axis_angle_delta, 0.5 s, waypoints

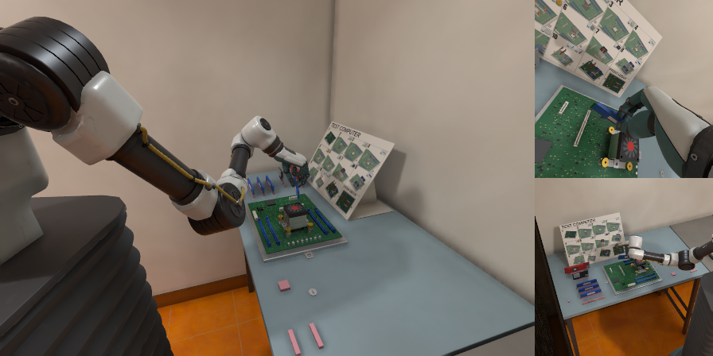R 471 -499 153, 0 -7 -100, 10 -99 7, 2, tips 15 38 125, 23 55 125, 6 54 125, -10 43 56, -22 42 51. Base. Camera -283 -444 510, 91 5 -41, 3 -100 -6

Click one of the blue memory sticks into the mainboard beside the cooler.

position: -4.9 -6.1 -5.5; rotation: -0.01 -0.05 1.00 9.3; gripper: 0.0; thumb: 0.1 1.8 -0.6; index: -0.2 -0.8 -0.3; middle: -0.1 -1.1 -0.6; ring: 0.0 -0.1 0.0; little: 0.1 0.0 0.1
base: 0.0 0.0 0.0
